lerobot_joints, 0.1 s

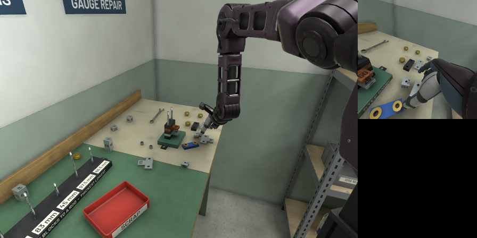R joints 149 85 120 106 1 -56 -137, 108 -583 909, 40 -24 -88, -52 -86 0, 52, tips 13 -5 104, 13 83 105, 5 36 62, -9 34 55, -18 33 48. Torso joints 817. Base. Camera 380 105 1344, -21 -86 -47, -97 22 2
{"j1.pos": 149.0, "j2.pos": 84.8, "j3.pos": 120.3, "j4.pos": 105.7, "j5.pos": 1.1, "j6.pos": -56.4, "j7.pos": -137.4, "grip.pos": 64, "thumb_x.pos": 12.7, "thumb_y.pos": -4.6, "thumb_z.pos": 104.4, "index_x.pos": 12.6, "index_y.pos": 82.9, "index_z.pos": 104.9, "middle_x.pos": 5.1, "middle_y.pos": 36.2, "middle_z.pos": 62.1, "ring_x.pos": -8.5, "ring_y.pos": 34.0, "ring_z.pos": 55.2, "little_x.pos": -17.8, "little_y.pos": 33.2, "little_z.pos": 48.1, "t1.pos": 817.0, "forward.pos": 0.0, "left.pos": 0.0, "turn_left.pos": 0.0}

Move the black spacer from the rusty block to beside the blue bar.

{"j1.pos": 150.9, "j2.pos": 77.6, "j3.pos": 124.3, "j4.pos": 109.2, "j5.pos": 9.6, "j6.pos": -54.1, "j7.pos": -143.2, "grip.pos": 64, "thumb_x.pos": 12.7, "thumb_y.pos": -4.8, "thumb_z.pos": 104.4, "index_x.pos": 12.5, "index_y.pos": 83.6, "index_z.pos": 105.1, "middle_x.pos": 5.1, "middle_y.pos": 36.4, "middle_z.pos": 61.6, "ring_x.pos": -8.6, "ring_y.pos": 33.8, "ring_z.pos": 55.0, "little_x.pos": -17.8, "little_y.pos": 33.1, "little_z.pos": 48.9, "t1.pos": 817.0, "forward.pos": 0.0, "left.pos": 0.0, "turn_left.pos": 0.0}
